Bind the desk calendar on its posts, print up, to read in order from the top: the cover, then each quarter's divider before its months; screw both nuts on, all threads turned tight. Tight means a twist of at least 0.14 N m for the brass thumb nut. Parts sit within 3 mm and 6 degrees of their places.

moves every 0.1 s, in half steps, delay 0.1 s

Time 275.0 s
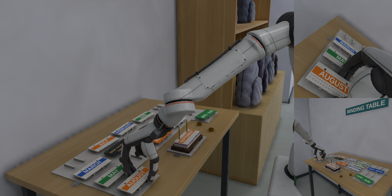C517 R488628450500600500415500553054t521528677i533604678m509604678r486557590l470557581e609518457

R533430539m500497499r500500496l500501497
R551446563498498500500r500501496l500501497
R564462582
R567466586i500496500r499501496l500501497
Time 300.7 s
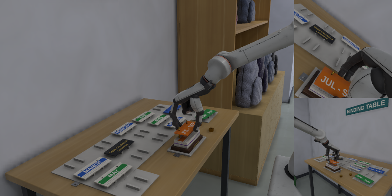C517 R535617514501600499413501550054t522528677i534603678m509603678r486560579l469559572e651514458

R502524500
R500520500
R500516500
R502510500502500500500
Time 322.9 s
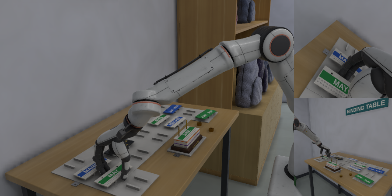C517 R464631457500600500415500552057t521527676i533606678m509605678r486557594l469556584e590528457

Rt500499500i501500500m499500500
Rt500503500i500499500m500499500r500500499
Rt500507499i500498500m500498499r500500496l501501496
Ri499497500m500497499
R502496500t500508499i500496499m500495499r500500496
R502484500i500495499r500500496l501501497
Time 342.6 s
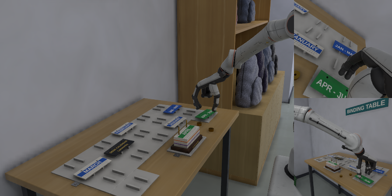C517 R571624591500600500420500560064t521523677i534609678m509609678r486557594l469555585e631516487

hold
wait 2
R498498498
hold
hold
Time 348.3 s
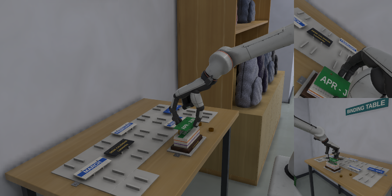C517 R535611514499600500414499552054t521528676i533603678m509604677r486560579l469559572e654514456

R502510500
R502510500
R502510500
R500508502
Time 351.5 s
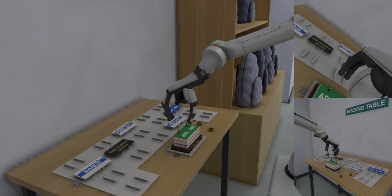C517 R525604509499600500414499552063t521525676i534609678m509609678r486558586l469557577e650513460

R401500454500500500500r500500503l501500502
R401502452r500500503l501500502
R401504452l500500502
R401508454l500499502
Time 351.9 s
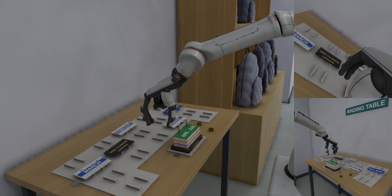C517 R503604498501600501415500552063t521524676i534609678m509609678r486557592l470556582e632513465

R403512455
R403516455
R403518455
R402516457
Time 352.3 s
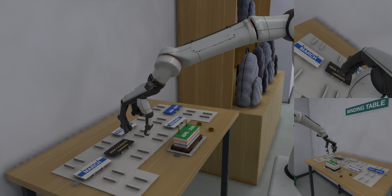C517 R482607488501600501415500552063t521524676i534609678m509609678r486557594l469555584e613517466

R404516457
R404518457
R406524458500500502500
R412532461
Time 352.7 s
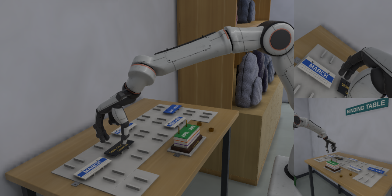C517 R460611477501600501414501552063t521524676i534609678m509609678r486557594l469555584e593526464

R429542468
R451548478499500504500
R474540489
R490528498
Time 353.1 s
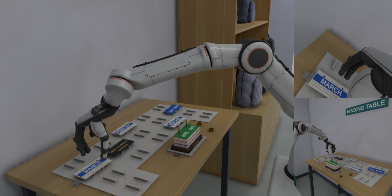C517 R445620469502600501415501552063t521524676i534609678m509609678r486557594l469555584e578538461

R500512502
hold
hold
hold
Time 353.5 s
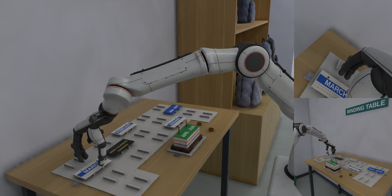C517 R443624469500600500415500552063t521524676i534609678m509609678r486557594l469555584e576539461

hold
hold
R506496503
hold
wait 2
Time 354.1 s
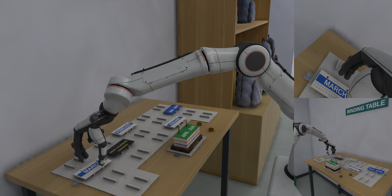C517 R444624469500600500415500552063t521524676i534609678m509609678r486557594l469555584e576539461

R502508500
R502516498
R502526498
R502528500
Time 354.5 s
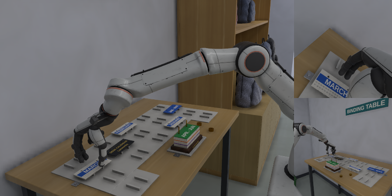C517 R444626469500600500415500552063t521524676i534609678m509609678r486557594l469555584e576539461

R504524503
R504512503
R502502500
hold
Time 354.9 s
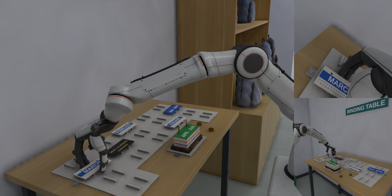C517 R444631469500600500414500552063t521524676i534609678m509609678r486557594l469555584e575540461

hold
hold
Rt500505500i500495500m500495500
hold
Ri500495500
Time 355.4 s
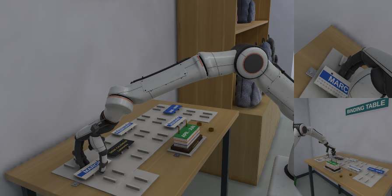C517 R443631469500600500415500552059t521526676i534606678m509606678r486557594l469555584e575540461

Rt500499500i500499500m500495500
Rt500502500i500498500m500499500
Rt501507499i500497499m499498499r500500496l501501497
R502492500t501509499i500496499l501501496
R502480500t501509499i500496499m500497499r500500496
R509458504r500500496l501501496
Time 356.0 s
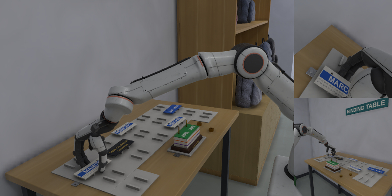C517 R444631469500600500415500552055t521528676i534604678m509604678r486557591l470556582e575540461

R519434508t500507499r500500496
R541430518r500500496l501501497
R569448532r500501496l500501497
R588464541
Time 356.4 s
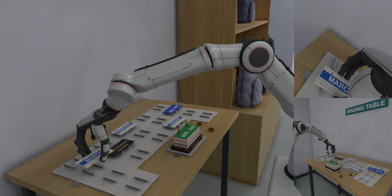C517 R447620471500600500415499552054t521529676i534604678m509604678r486557586l470557578e581535462

R592472542r499501496l500501497
R596474543
R594474541r499501497l500501497
R596474543
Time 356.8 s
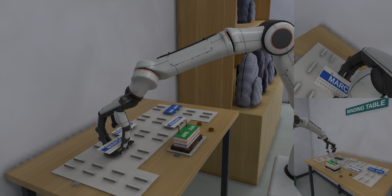C517 R466613480499600500414499552054t521529676i534604678m509604678r486558582l470558574e599522465

R596476543501498496500t501507499r500502498
R595476545
R593476544
R596482543
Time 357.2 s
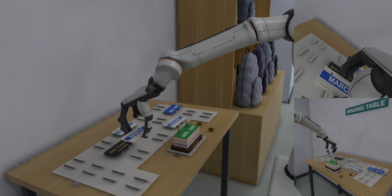C517 R486608490499600501414499551054t521529676i534604678m509604678r486560580l469559572e617515466

R598492543
R595502545
R595508545
R593510544
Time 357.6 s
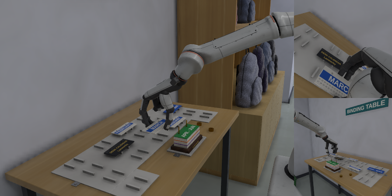C517 R507606500499600500414499551054t521529676i534604678m509604678r486560580l469559572e635513465

R593510544500498498500
R588508541
R575506535
R554506525
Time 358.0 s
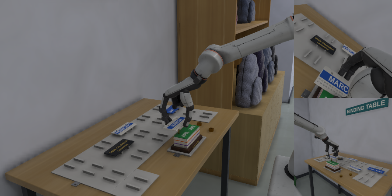C517 R526608510499600500414499550054t521529676i534604678m509604678r486560580l469559572e649513460

R535504517
R519502510
R507500503
hold
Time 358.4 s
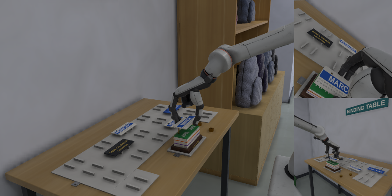C517 R535609514500600500414500550054t521529676i534604678m509604678r486560580l469559572e654514456

R500498502500500498500
hold
hold
hold
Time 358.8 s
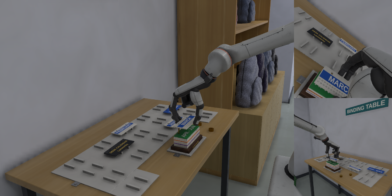C517 R535609514501600501414500550054t521529676i534604678m509604678r486560580l469559572e654514456

hold
R500500500
hold
hold
R502500500
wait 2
R500500498
R500504498500498500500
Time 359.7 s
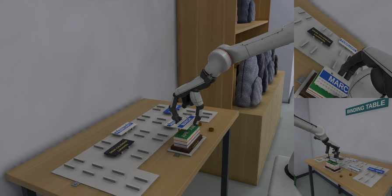C517 R535610514501600500414501550054t521529676i534604678m509604678r486560580l469559572e654514456

R502506498
R502508500
R500508500
R500510500
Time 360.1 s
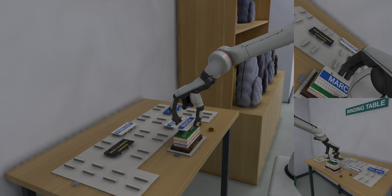C517 R535611514501600501413501549054t521529676i534604678m509604678r486560580l469559572e653514457

R502510500
R502508500
R500508502
R500508502
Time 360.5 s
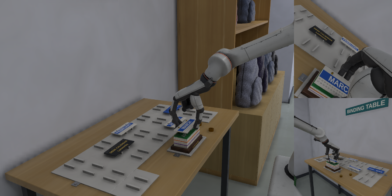C517 R535613514501600500413501550054t521529676i534604678m509604678r486560580l469559572e653514457

R502510500
R502510500
R502510500
R500508500
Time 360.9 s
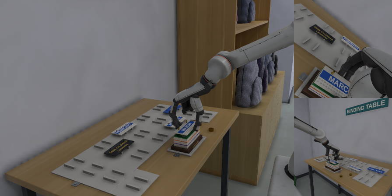C517 R535616514501600500413501549054t521529676i534604678m509604678r486560580l469559572e652514457

R500508500
R502508500
R502510500
R500508500
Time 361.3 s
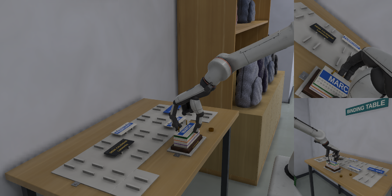C517 R535618514501600500413501549054t521529676i534604678m509604678r486560580l469559572e651514458

R500504500
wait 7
Rt501504500i499497500m500498500
Rt500501500i500499500m500499500
Rt500499500i500501500m500501500
R502496500t500499500i500502500m500502500
R502486500t500498500i500503500m500503500
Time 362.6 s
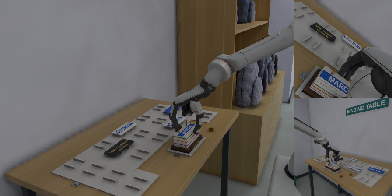C517 R535619514501600501413501549056t521527677i534604678m509604678r486560580l469559572e651514458

R500472500t500497500i500503500m500503500
R498450502r500499501l500499501
R489434506i500502500m500502500r500500505l500498505
R463440523r500499505
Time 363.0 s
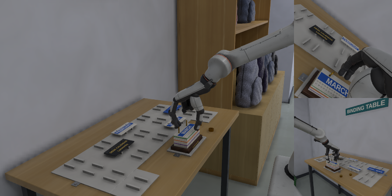C517 R535613514501600501413500550062t521525677i534608678m509608678r486560580l469559572e653514457

R435462540r500498510l501498508
R419486552500498500500l501499505
R414500555r500499507l500500504
R416508553l500500502
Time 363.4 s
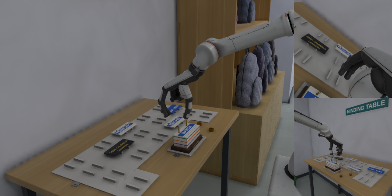C517 R522604521501600500413501549063t521524677i534609678m509609678r486557590l469556581e642513463

R414510555r500500502l500500502
R416512555r500500501l501500502
R416516555r500500501l501500502
R418518554501498504500l501499501
